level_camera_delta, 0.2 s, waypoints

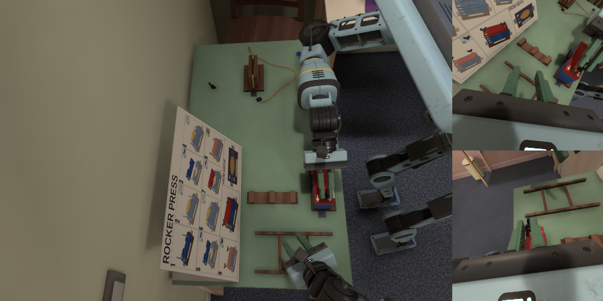R 159 982 319, 2 56 -83, -100 0 -2, 12. L 54 951 185, -34 61 71, 90 0 43, 29. Base. Camera 1093, -11 90 43, 99 12 0

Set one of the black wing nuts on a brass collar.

R499501501500500500488 L500500500
